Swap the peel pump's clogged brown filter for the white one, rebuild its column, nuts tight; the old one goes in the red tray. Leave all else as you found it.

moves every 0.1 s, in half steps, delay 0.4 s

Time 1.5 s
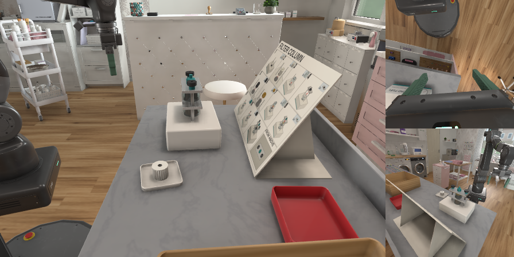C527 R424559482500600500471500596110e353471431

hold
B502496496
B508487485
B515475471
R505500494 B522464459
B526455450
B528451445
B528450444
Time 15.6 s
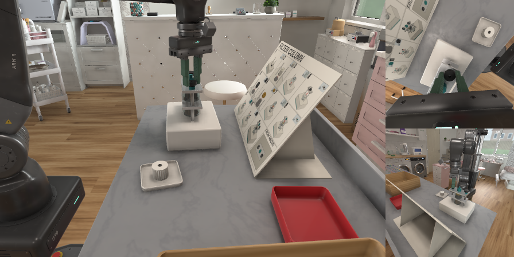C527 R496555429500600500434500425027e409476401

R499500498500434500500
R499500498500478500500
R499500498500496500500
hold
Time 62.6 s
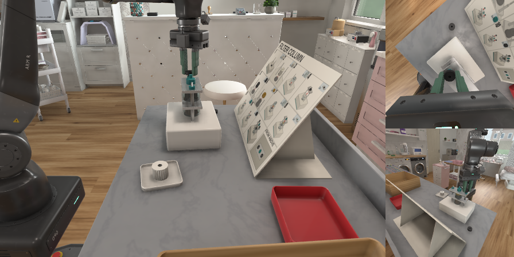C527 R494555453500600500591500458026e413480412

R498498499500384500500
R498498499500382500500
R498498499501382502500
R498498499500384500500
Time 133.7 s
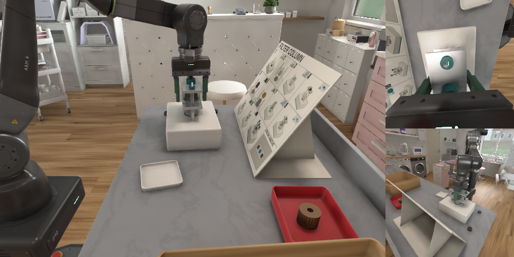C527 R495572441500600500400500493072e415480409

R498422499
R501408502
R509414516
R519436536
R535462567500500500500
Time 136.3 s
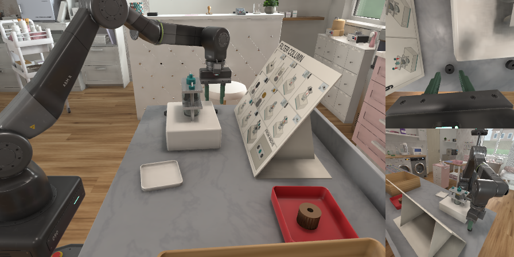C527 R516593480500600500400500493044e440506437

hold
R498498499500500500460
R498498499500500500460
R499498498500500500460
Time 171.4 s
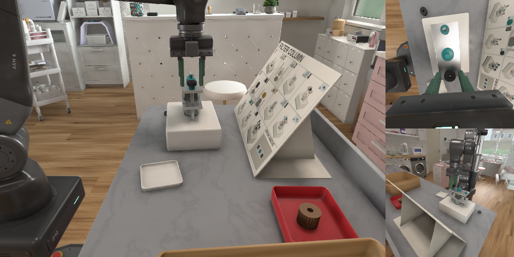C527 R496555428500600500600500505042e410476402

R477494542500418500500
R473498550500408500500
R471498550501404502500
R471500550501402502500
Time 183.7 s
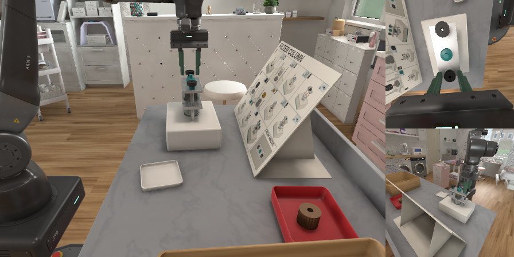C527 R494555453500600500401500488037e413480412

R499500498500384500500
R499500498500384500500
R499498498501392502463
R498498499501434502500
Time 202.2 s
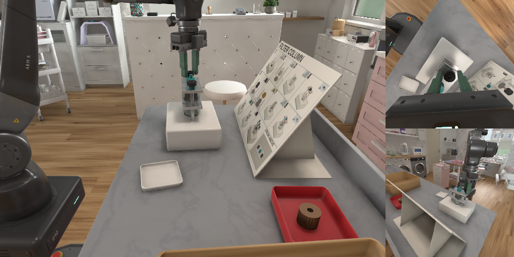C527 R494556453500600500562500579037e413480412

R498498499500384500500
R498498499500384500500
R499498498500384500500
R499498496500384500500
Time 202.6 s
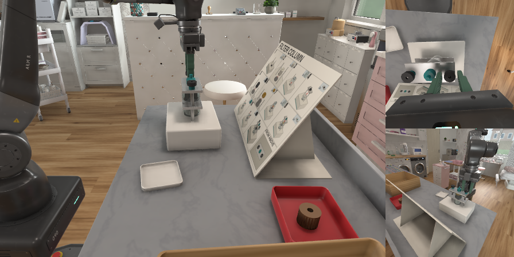C527 R494555453500600500476500597037e413480412

R497500497500384500500
R498498499500382500500
R498498499500382500500
R499500498500384500500
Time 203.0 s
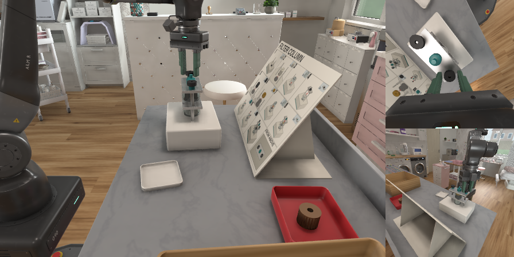C527 R494555453500600500409500542037e413480412

R499498498500384500500
R498498499500384500500
R498498499500384500500
R499498498500384500500
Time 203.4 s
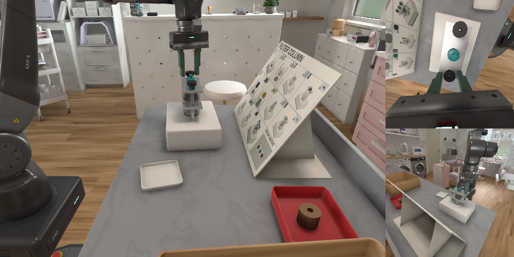C527 R494555453500600500411500455037e413480412

R499498498500384500500
R497498497500392500463
R497498497500432500500
hold
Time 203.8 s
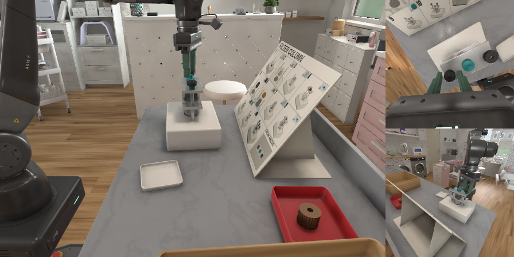C527 R494555453500600500479500402037e413480412

hold
hold
hold
hold
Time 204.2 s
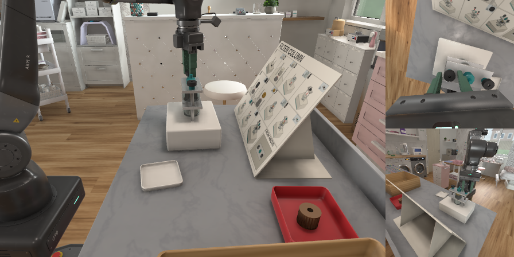C527 R494555453500600500541500409037e413480412

hold
R498500499500544500500
R499500498500590500500
R499500498500604500500
R499500498500606500500
R499500498500606500500
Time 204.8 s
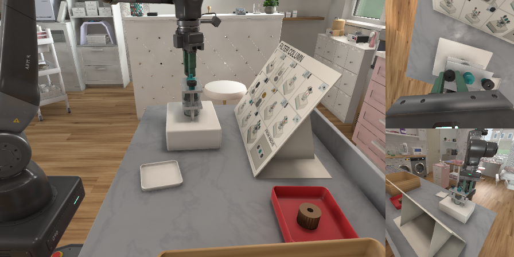C527 R494555453500600500541500409025e413480412

R499500498499606498500
R499500496499606498500
R499500496499606498500
R497500497499606498500
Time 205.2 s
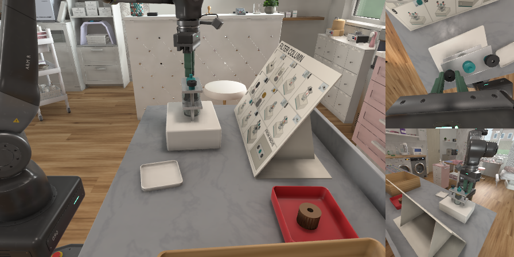C527 R494555453500600500468500405025e413480412

R497500497499604498500
R497500497500604500500
R497500497500606500500
R497500497498606501500
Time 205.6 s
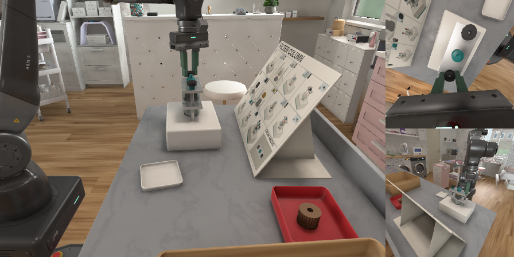C527 R494555453500600500409500458025e413480412

R497500497498606501500
R497500497498606501500
R497500497498606501500
R497500497498606501500
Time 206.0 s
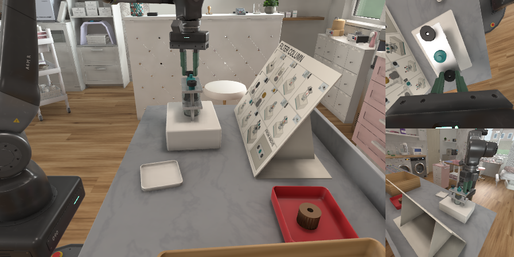C527 R494556453500600500407500537025e413480412

R497500497498606501500
R497500497498606501500
R497500497498600501500
R498500499498580501500
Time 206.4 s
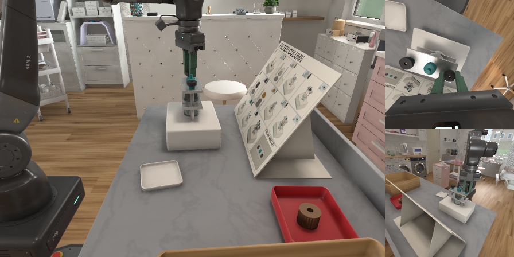C527 R494556453500600500463499593025e413480412

R498498499498558501500
R498498499500548500500
R498498499500546500500
R498498499500546500500
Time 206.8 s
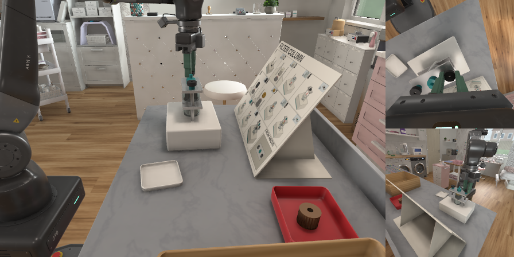C527 R494556453500600501541499591025e413480412

R498498499500546500500
R498498499500546500500
R498498499500548500500
R498498499500548500500
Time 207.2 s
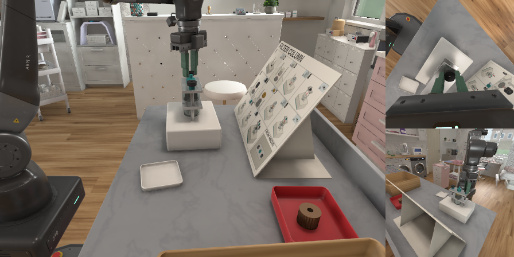C527 R494556453500600501573500568025e413480412

R498498499500546500500
R498498499500536500500
R498498499500524500500
R498498499500520500500
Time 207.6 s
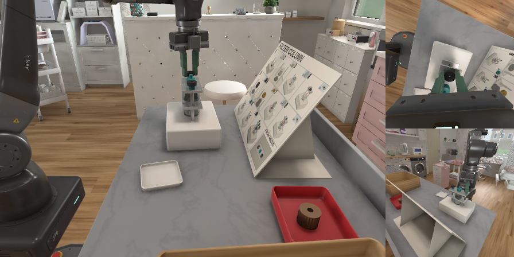C527 R494556453500600500592500539025e413480412

R498498499500520500500
R498498499500496500500
hold
hold
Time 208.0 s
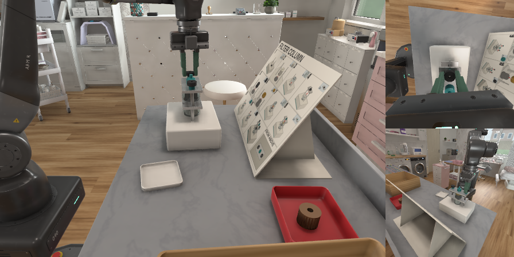C527 R494556453500600500599500515025e413480412

hold
hold
R498498499500498500517
hold
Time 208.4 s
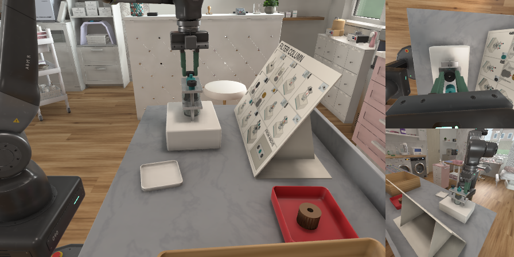C527 R494556453500600500599500513025e413480412

hold
hold
hold
hold
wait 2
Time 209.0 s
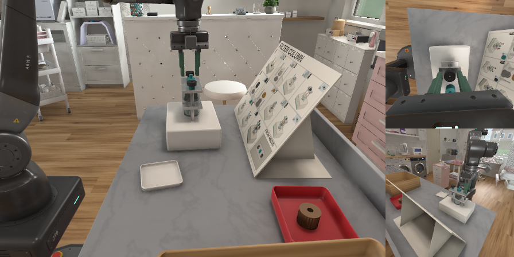C527 R494556453500600500599500513042e413480412

R499476496
R497452497
R482444497
R463450496
R429460494
R399472490500500500538
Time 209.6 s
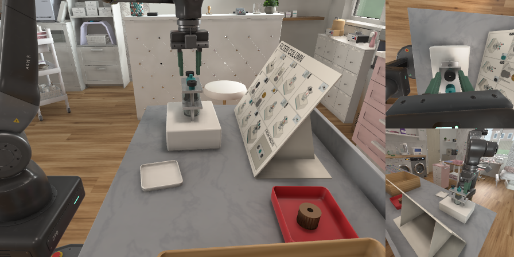C527 R494554453500600500599500514042e413480412

R384480491
R389486491
R412490491
R441494492
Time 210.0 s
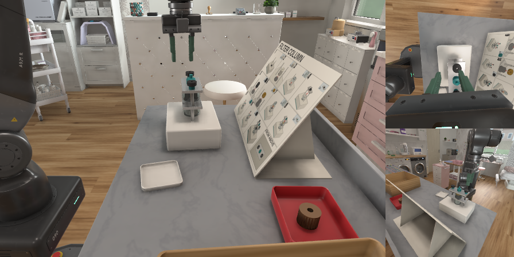C527 R486543453500600500599500514042e405476407

R472496496
R491498498
hold
hold
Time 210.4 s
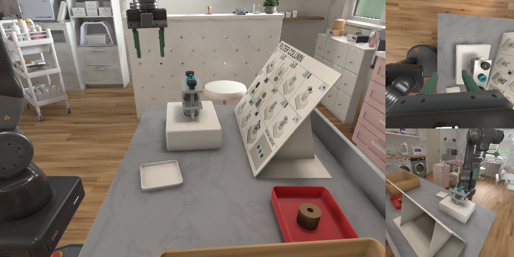C527 R463540451501600500599499514070e389472396

hold
hold
hold
hold
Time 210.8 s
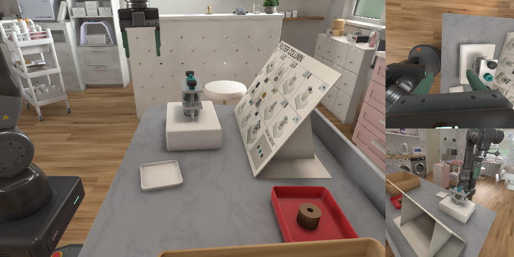C527 R459540451500600500599500514080e387471394

R500500500
hold
hold
hold
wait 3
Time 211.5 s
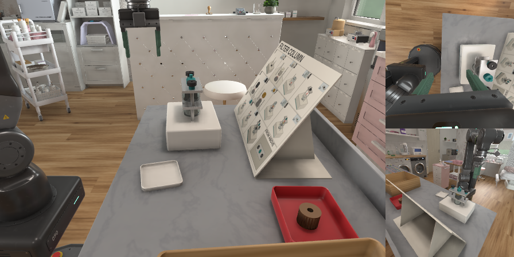C527 R459540451500600500599500514080e387471394

hold
hold
hold
hold
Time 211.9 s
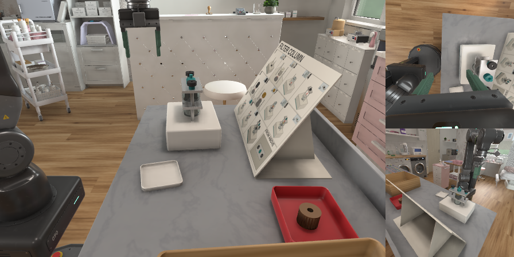C527 R459540451500600500599500514080e387471394

hold
hold
hold
hold
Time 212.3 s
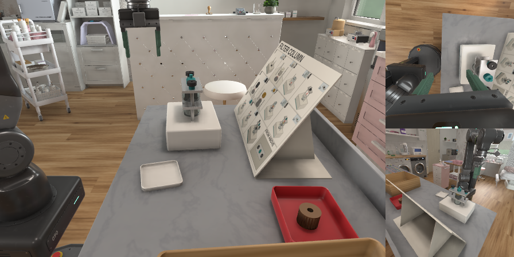C527 R459540451500600500599500514080e387471394

done
